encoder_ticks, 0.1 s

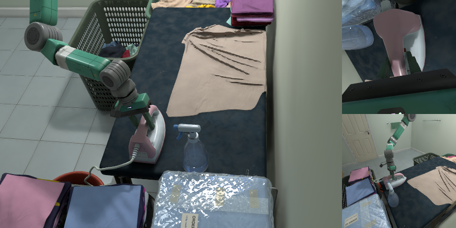R joints -83 -46 104 80 45 -72 -112, 384 -459 97, 33 -14 -93, -94 0 -33, 38. Torso joints 234. Camera 701 -1291 1081, -18 66 -73, 98 16 -10
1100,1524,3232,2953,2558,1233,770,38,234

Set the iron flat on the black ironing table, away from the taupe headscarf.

1101,1524,3231,2954,2558,1233,770,68,234
